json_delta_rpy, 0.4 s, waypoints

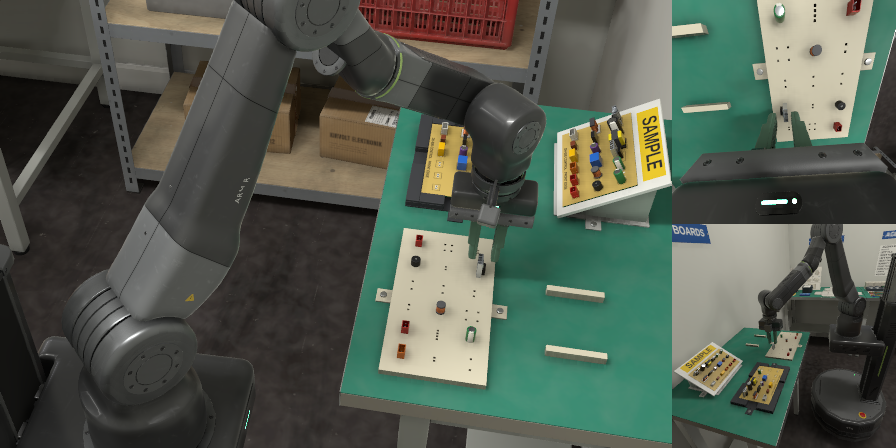R 467 303 47, 0 0 -100, -100 4 0, 20. Base. Camera 374 -618 960, -9 72 -69, 99 14 1

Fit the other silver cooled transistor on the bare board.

{"arm": {"position": {"x": 0.5, "y": 0.0, "z": -30.9}, "rotation": {"roll": -0.5, "pitch": -0.1, "yaw": 0.8}}, "base": {"forward": 0.1, "left": 0.0, "turn_left": 0.0}}
